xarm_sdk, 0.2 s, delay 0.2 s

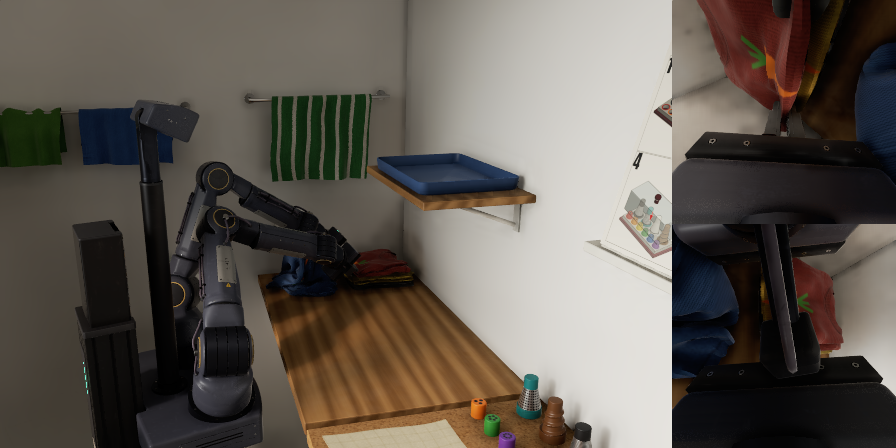R 585 135 62, 68 48 -56, 70 -19 69, 7. L 614 247 63, 72 24 -65, -70 19 -69, 7. Base. Camera -319 -1454 729, 45 85 -27, 88 -47 -1
right.set_servo_cartesian([584.5, 135.3, 62.3, 128.8, -27.5, 104.8])
right.set_gripper_position(56)
left.set_servo_cartesian([614.0, 246.9, 63.2, -133.4, 17.8, -87.4])
left.set_gripper_position(57)
base.move(0.0, 0.0, 0.0)

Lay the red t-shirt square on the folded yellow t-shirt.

right.set_servo_cartesian([586.3, 134.6, 61.7, 129.7, -28.0, 104.7])
right.set_gripper_position(34)
left.set_servo_cartesian([616.2, 246.5, 63.7, -133.9, 17.9, -87.5])
left.set_gripper_position(34)
base.move(-0.1, -0.1, 0.0)
